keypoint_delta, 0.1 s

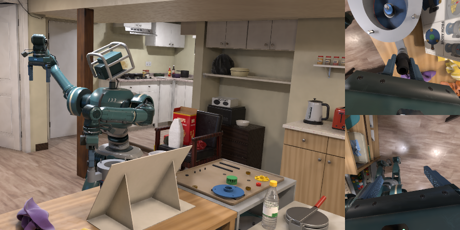R -715 185 1890, 0 100 0, -92 0 40, 110. L -312 466 1371, -1 100 0, 28 0 -96, 34. Base. Camera 652, 1 18 98, 100 -5 0

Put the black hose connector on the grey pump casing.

L500502501498501510503501491 B500500500
